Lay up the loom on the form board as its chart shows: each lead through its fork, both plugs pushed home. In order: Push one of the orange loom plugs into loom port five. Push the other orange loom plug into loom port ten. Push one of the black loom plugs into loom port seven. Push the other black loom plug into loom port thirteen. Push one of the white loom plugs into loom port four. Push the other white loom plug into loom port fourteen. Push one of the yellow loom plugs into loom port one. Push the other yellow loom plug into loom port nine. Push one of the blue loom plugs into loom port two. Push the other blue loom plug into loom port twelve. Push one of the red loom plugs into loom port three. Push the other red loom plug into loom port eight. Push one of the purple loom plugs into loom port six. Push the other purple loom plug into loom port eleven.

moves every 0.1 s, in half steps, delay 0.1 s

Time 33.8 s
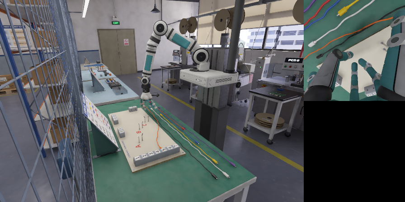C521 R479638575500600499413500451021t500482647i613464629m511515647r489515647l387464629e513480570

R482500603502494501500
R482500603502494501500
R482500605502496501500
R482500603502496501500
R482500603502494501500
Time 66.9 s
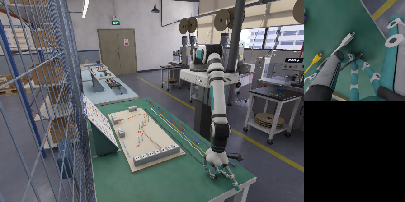C521 R567658402500600500404500472007t500489644i607465634m507510645r493510645l393465634e574520471

R499454502t500521485i494502504m489484487r511483487l506502505
R499452502t500516490i494502504m492488491r508487491l506502504
R501464504i494502504
Ri493502504l502501501
R501494503i493502504l503501502
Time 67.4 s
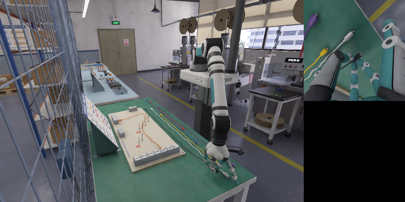C521 R566648402500600499404500472008t500488645i599468640m507510645r493510645l402468641e575511473

Rl504501503
Ri495502502
R501490504t500516490m492488492r508488491l501500501
R498464506i497501501l497499498
R493436510
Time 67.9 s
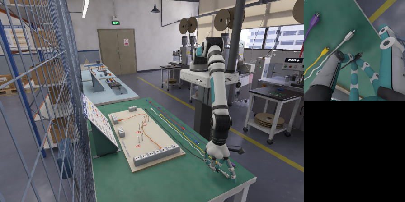C521 R567647402500600500404500472008t500488645i590471645m507510645r493510645l405469643e575510473

R483414520
R477406528
R468404534t500518488m491487490r509486490l497499498
R462408541t500520486m490485488r510485488
R457414550502504501500t500520485m490484487r511484487
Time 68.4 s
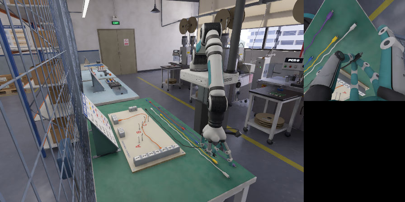C521 R561626408500600499404500472008t500489645i589471645m507510645r493510645l403468642e572491480

R455422557502506501500m490484488
R450434566502510501500
R446444573502512501500t500521485m489483487r512483487
R443456581502514501500t500522484m489483486r512482486
R442466585502518501500
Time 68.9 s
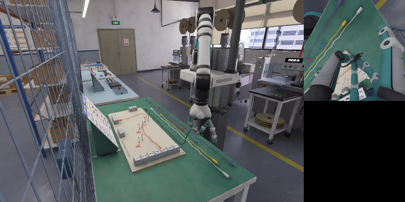C521 R548607424500600499402500478007t500489644i589471645m507510645r493510645l400468640e567472494

R442474587500520500500
R443480587500520500500t500519487m490485488r510484488
R443484589502520501500t500516490i499500501m492487491r508486490l501500500
R441488588502522501500t500515491m492488492r508487491
R441492588502522501500t500515490
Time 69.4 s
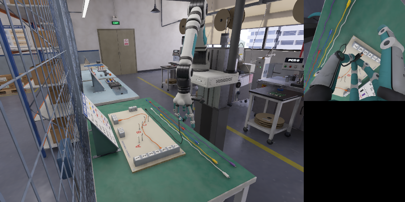C521 R532600447500600499400500496007t500489645i589471645m507510645r493510645l401468640e561461509

R443502587502518501500m493488491l497499498
R446526579499512502500t500515490r508488491
R458554562t500517489m492487490r509487490
R478580531502494501500t500519487i501500499m491486489r510485488
R495596503502484501500t500520486m490485488r510484487
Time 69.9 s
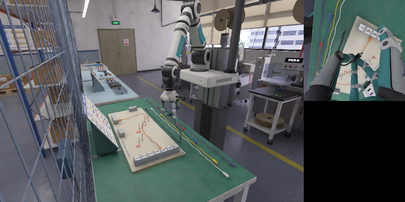C521 R517605468500600499401500510008t500488645i588471646m507510645r493510645l403468642e552460516

R507600483499480502500
R514598475499478502500
R516594476499478502500
R513588479499478502500
R509574484498478499500t500521485m490484488r511484487
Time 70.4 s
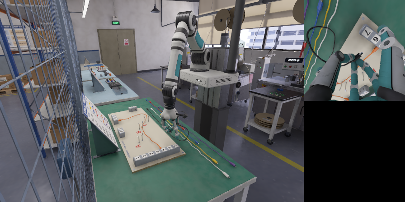C521 R518633464500600501400500492007t500489645i589471645m507510645r493509645l402468641e544478500

R505562489498480499500
R502552494497482501500
R503540497499486502500m489485488
R503520499t500515490i499500501m492489492r508489492l499500499
Rm493489492
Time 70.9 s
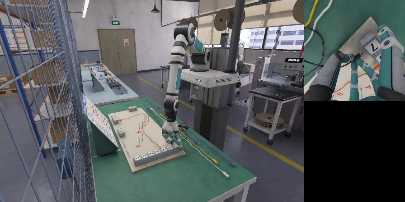C521 R519650461500600500403500475007t500489645i589471645m507510645r493509645l402468641e540492492

R499498504498500499500
hold
R501498503
hold
R504498495500502500500t500517489m491488491r509487491
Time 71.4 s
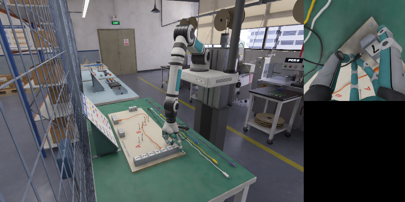C521 R519651460500600500403500474008t500489645i588471646m507510645r493510645l405469643e540493492

R505496489
R508496488500502500500i501500499
R509498486m491487491r509487490
R507496477
R506494468t500519487m491485489r512485488
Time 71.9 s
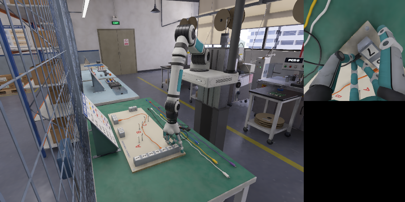C521 R521651458500600500403500476007t500489645i589471645m506510645r492510645l405469643e541494491

R504496474t500522484m491483487r514483485
R502498486t500524481m490482485r516481483
R501498498t500524482
R498498506
R498498506t500521485m492484488r515483485l495498497
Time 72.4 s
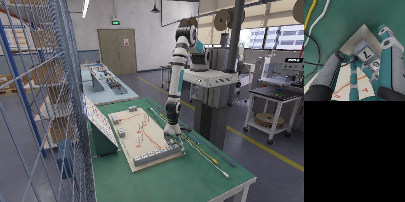C521 R521650456500600501403500476006t500490644i589471645m503509644r491510646l405469643e542494490

Rt500517488i501499500m494487491r512486488l494498496
Rt500514492i503499499m496490494r510488491l493498495
Rt500510494i505498497m498493496r508491493l494498495
Rt500508496i506498497m499494497r507493495l496499497
Rt500505497i509497495m500497499r505496497l496499497
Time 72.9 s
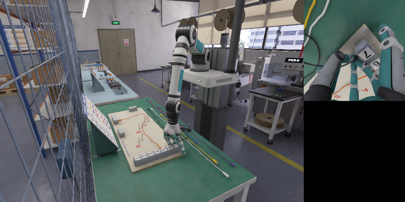C521 R521650456500600500403500475007t500489645i592470644m504509644r491510646l402468641e542494490

Rt500498500i512496492m504502501r501501499l491497493
R501498503t500493501i513496491m506505502r498505500l485495488
Rt500492501i512496490m507506502r497505500
Ri509497493m507506503
Rt500498501m507505503l496499496
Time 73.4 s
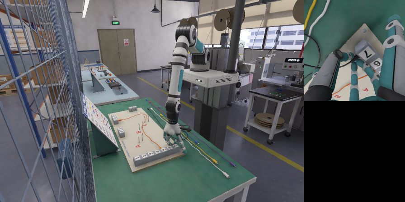C521 R521650456500600500403500476016t500483646i608465634m507513645r490513646l392465634e542494490

Rm507505503l498499498
Rm508504502
Rm508504503l497499497
Rm508504503l499500498
R499494497m505501502r501499500
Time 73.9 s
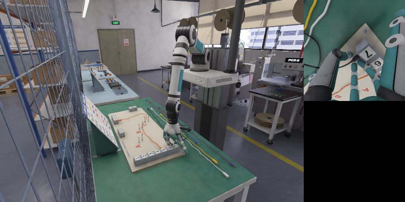C521 R521650457500600500403500476021t500481647i613463629m509515646r488516646l388464630e542493490

R499470497l498499498
R499444504m505500501
R494434532500498500500m502499500l496499496
R487440561500496500500m499499500l499500499
R479464586500494500500m497499499
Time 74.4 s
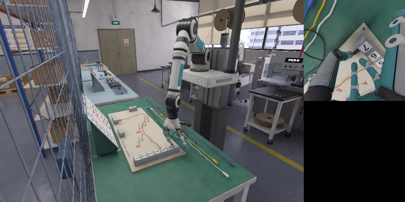C521 R520641458500600500403500475023t500481647i613463629m514516647r489515646l387463629e543485495

R475488601
R474500605503496499500
R474502605502494501500
R475502605500494500500
R475500605500494500500
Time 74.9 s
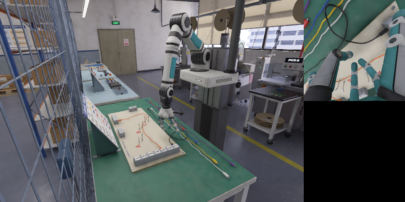C521 R513637484500600500404500471021t500481647i613463629m511515647r489515646l387464629e536477508

R473498607502494501500
R475500607502494501500
R475500605500496500500
R474500605500496500500
R474500605502494501500
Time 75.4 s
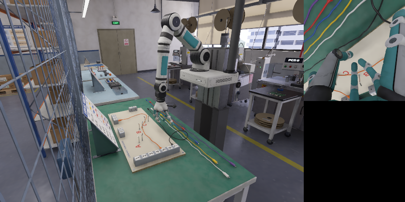C521 R506637513500600500406500466021t500481647i613463629m511515646r489515646l387464629e525475524

R474500605501494503500
R475500605500494500500
R475500607500494500500
R473500607
R474502605502496501500
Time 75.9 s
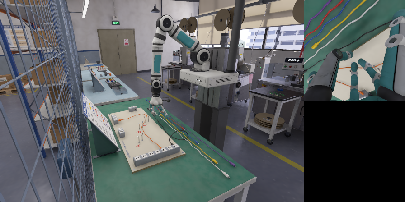C521 R499637541500600499408500460021t500481647i613463629m511515646r489515646l387464629e517475546

R474502605502494501500
R474500605502494501500
R473500607500494500500
R475500605500494500500
R474500605502494501500
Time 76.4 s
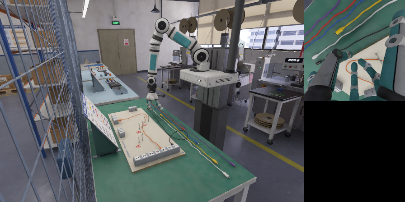C521 R492638570500600499410500456021t500481647i613463629m511515646r489515646l387464629e515476568

R474500605502494501500
R474500605502496501500
R474502603502496501500
R475508599502494501500
R480514592502494501500
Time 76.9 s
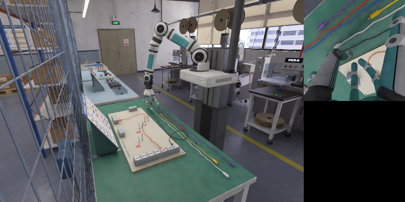C521 R484639599500600499413500451021t500481647i613463629m511515646r489515646l387464629e517480586

R484522572502496501500
R489528549
R495518524502498501500
R500504506
hold
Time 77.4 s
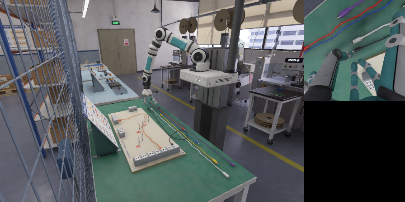C521 R480644616500600500415500448021t500481647i613463629m511515646r489515646l387464629e516489596

hold
hold
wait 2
R503498497
hold
hold
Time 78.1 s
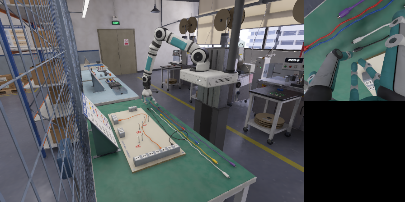C521 R480644616500600500415500448021t500481647i613463629m511515646r489515646l387464629e516488596

hold
R506518487500504500500
R508536475498506499500
R508546475500506500500
R506546481500504500500
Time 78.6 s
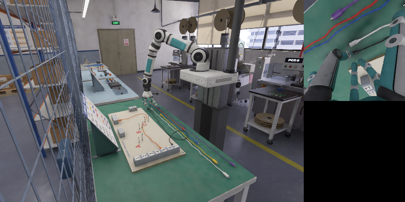C521 R481650612500600500413500451021t500481647i613463629m511515646r489515646l387464629e514491596

R506540487
R504530495
R503516499
hold
hold
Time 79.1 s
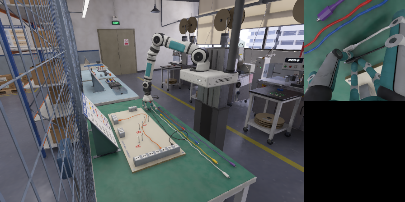C521 R481657610501600500412500452020t500482646i613463629m511515646r490514646l387464629e511498596

Rr499501501
Rt500502501m499498501r501499501
Rt500504500m498497500r502497500
Rt500505500m498496500
Rt500503499m498498499r502498499
Rt500513493i498501502m493490494r507490494l504501503
Rt500521485i495502505m488484487r512483487l506502505
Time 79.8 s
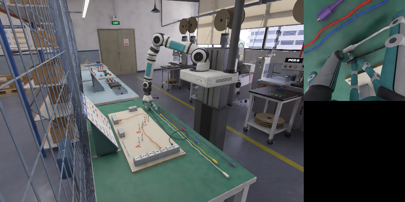C521 R481657610500600500413500452013t500486646i613463629m509512646r491512646l387464629e511499596

R503494497t500524482i494502505m487482485r513481485l506502505
R506474487t500523483i494502505m488483486l506502505
R508456482t500523483i494502505m488482485r513482485l506502505
R510452480i494502505r513481485l506502504
R509462484t500523483i494502505l506502504
